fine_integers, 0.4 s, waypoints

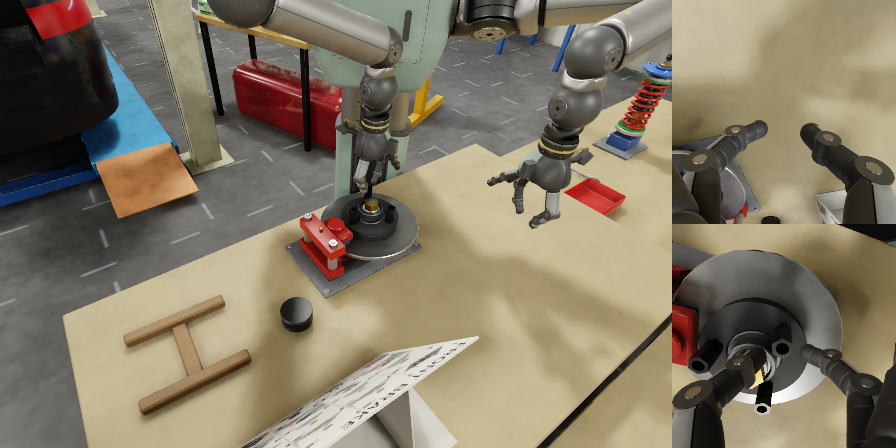R 258 18 147, 0 -1 -100, -89 45 0, 28, tips 0 -25 145, 23 95 136, 0 21 147, -23 96 135. L 376 344 194, 0 1 -100, 92 40 0, 28, tips 0 24 145, 23 -102 129, 0 -22 147, -23 -102 129. Base. Camera 1030 42 707, -74 -10 -67, -14 99 1
25754,1768,14728,16460,-26725,106,2832,0,-2473,14492,2303,9487,13561,0,2129,14664,-2303,9555,13528,37565,34409,19382,-17117,-26223,-127,2795,0,2369,14467,2303,-10248,12896,0,-2196,14659,-2303,-10248,12906,0,0,0

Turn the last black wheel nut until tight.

25822,1674,14729,26387,-16976,109,2813,0,-2378,14509,2303,10187,12960,0,2159,14660,-2303,10262,12878,37600,34400,19369,-17115,-26218,-141,2795,0,2349,14543,2303,-10213,12942,0,-2148,14683,-2303,-10257,12896,0,7,-2
